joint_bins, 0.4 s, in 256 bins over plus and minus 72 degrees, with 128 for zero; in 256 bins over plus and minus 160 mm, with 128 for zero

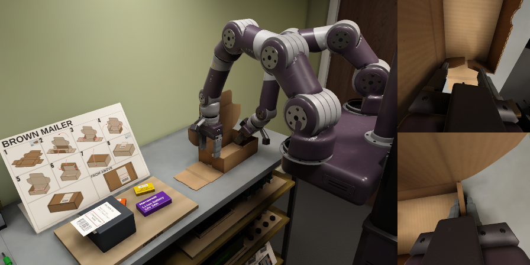R joints -18 42 46 86 27 -31 -14, 503 -97 28, 60 -5 -80, 4 -99 10, 17. L joints -9 40 29 83 0 26 -84, 474 123 78, 1 0 -100, -100 6 -1, 71. Torso joints 780. Base. Camera -252 846 682, 66 -60 -46, -69 -73 -3

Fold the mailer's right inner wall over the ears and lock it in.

128 130 128 126 128 128 128 40 128 128 128 128 128 128 128 193 128 128 128 128
